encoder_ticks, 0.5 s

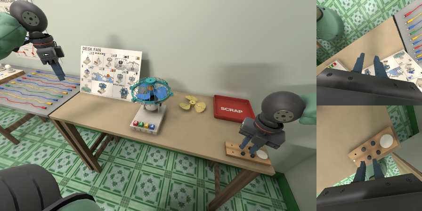R joints 120 51 -126 139 -86 69 96, 510 -190 66, 0 0 -100, -26 -97 0, 21. L joints 132 100 -107 125 99 -114 -13, 459 603 247, 0 0 -100, 65 76 0, 28. Torso joints 521. Camera 137 33 510, 71 27 -65, 36 -93 0
3417,2633,616,3627,1067,2830,3137,21,3555,3182,836,3466,3178,749,1905,28,521

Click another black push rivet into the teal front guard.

3360,2645,638,3627,1023,2841,3149,21,3555,3182,836,3466,3178,748,1905,28,521
